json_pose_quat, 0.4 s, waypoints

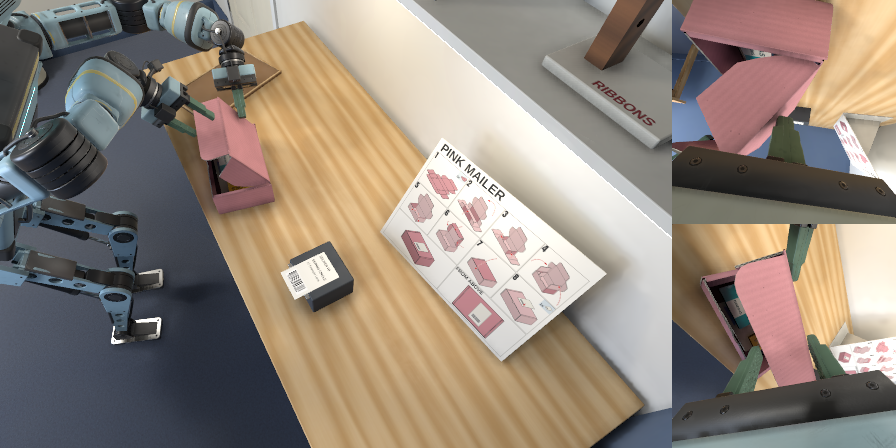R 525 -3 979, 62 2 -78, 78 2 62, 61. L 619 89 914, 2 -81 -58, 100 2 0, 0. Base. Camera 712 -805 1694, 10 53 -84, 98 -19 0
{"right": {"position": [0.525, -0.003, 0.979], "rotation": [0.228, 0.657, 0.678, 0.238], "gripper": 0.061}, "left": {"position": [0.619, 0.089, 0.914], "rotation": [0.329, 0.622, 0.635, -0.318], "gripper": 0.000}, "base": [0.000, 0.000, 0.000]}

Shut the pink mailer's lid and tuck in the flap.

{"right": {"position": [0.523, -0.003, 0.968], "rotation": [0.229, 0.657, 0.677, 0.239]}, "left": {"position": [0.612, 0.088, 0.906], "rotation": [0.328, 0.623, 0.636, -0.318]}, "base": [0.000, 0.001, -0.001]}
